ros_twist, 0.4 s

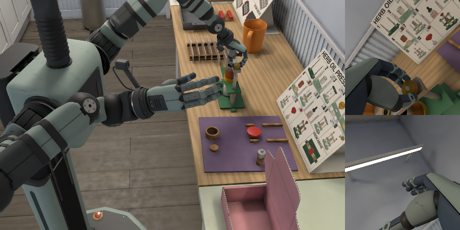R 475 -135 604, 70 70 11, 61 -67 42, 81, tips 13 -10 103, 18 89 104, 3 90 105, -11 90 102. L 485 543 215, 0 0 -100, -91 -41 0, 19, tips 13 -23 104, 20 -56 105, 5 -55 105, -8 -34 54. Base. Camera 584 -730 1032, -21 73 -65, 96 27 -1

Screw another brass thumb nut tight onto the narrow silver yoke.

right_twist: {linear: {x: -0.001, y: 0.001, z: 0.000}, angular: {x: 0.00, y: 0.00, z: 0.00}}
right_gripper: {position: 0.081}
right_thumb: {thumb_x: 0.000, thumb_y: 0.000, thumb_z: 0.000}
right_index: {index_x: 0.000, index_y: 0.000, index_z: 0.000}
right_middle: {middle_x: 0.000, middle_y: 0.000, middle_z: 0.000}
right_ring: {ring_x: 0.000, ring_y: 0.000, ring_z: 0.000}
left_twist: {linear: {x: 0.000, y: -0.001, z: 0.000}, angular: {x: 0.01, y: 0.00, z: -0.60}}
left_gripper: {position: 0.003}
left_thumb: {thumb_x: 0.001, thumb_y: -0.003, thumb_z: 0.000}
left_index: {index_x: 0.000, index_y: 0.003, index_z: 0.001}
left_middle: {middle_x: -0.001, middle_y: 0.002, middle_z: 0.001}
left_ring: {ring_x: 0.000, ring_y: 0.000, ring_z: -0.003}
cmd_vel: {linear: {x: 0.000, y: 0.000}, angular: {z: 0.002}}
